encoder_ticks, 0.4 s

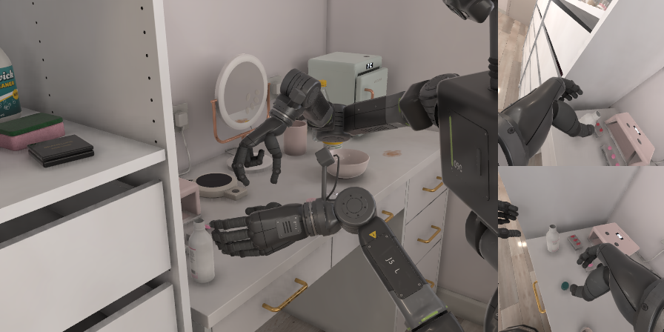R joints 66 47 -40 123 58 -90 66, 495 -159 160, -1 33 -94, 100 -5 -3, 46, tips 15 17 124, 23 77 125, 6 77 125, -10 40 66, -21 39 60. L joints 40 23 -40 124 -7 -68 121, 563 43 169, 62 -73 -29, -77 -64 -1, 71, tips 15 -4 125, 21 -90 126, 4 -90 125, -12 -91 122, -27 -92 108. Torso joints 187. Camera 592 885 607, -7 -93 -37, -100 8 -3
2801,2586,1592,3443,2704,1024,2803,46,15,17,124,23,77,125,6,77,125,-10,40,66,-21,39,60,2502,2306,1591,3460,1969,1274,3422,71,15,-4,125,21,-90,126,4,-90,125,-12,-91,122,-27,-92,108,187

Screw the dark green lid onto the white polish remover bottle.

2804,2524,1425,3449,2523,972,2740,46,15,16,124,23,78,125,6,77,125,-10,40,66,-21,40,59,2442,2272,1551,3358,1859,1371,3476,72,15,-3,125,21,-91,126,4,-89,125,-13,-91,122,-27,-93,108,187
